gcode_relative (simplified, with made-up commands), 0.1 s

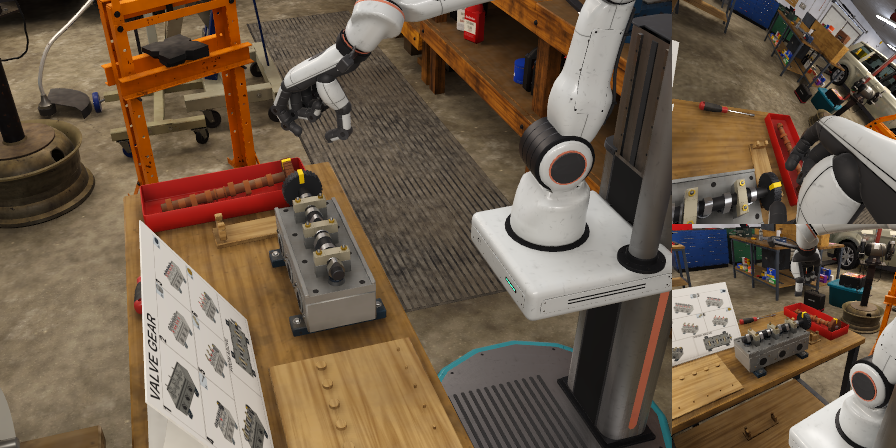R 517 -106 280, 0 0 -100, 76 -65 0, 30, tips 23 31 157, 23 102 159, 9 62 105, -14 57 94, -30 56 85. Base. Camera 758 1172 958, -17 -81 -56, -97 24 -5

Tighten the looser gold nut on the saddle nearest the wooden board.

M2
